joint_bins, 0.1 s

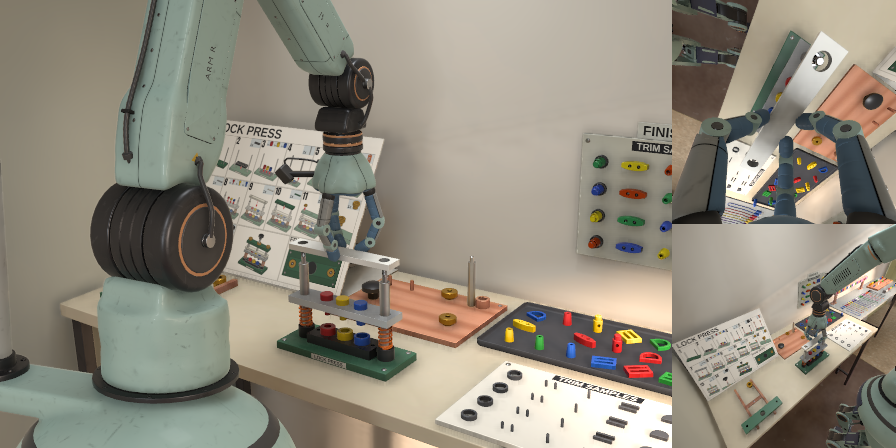R joints 12 9 123 2 43 4, 362 -78 178, -2 0 -100, 96 -29 -2, 31, tips 0 -27 147, 18 14 145, -17 13 145. Torso joints 288. Base. Camera -826 -505 610, 89 33 -30, 34 -94 -3

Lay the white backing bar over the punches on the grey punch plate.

128 131 129 128 124 128 30 128 128 128 128 128 128 128 128 128 128 128 128 128
